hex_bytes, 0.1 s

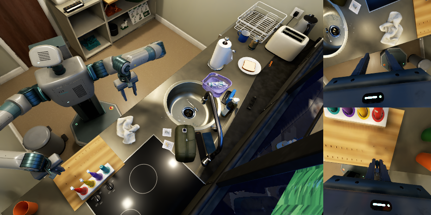R -525 1066 159, 0 100 0, -70 0 -71, 14. L -159 947 591, 6 100 -7, -81 0 -58, 60. Base. Camera 2065, 4 88 48, 100 -4 0

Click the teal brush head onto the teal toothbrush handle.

87F73476D800800800FFF8017FA802800800800888800800800
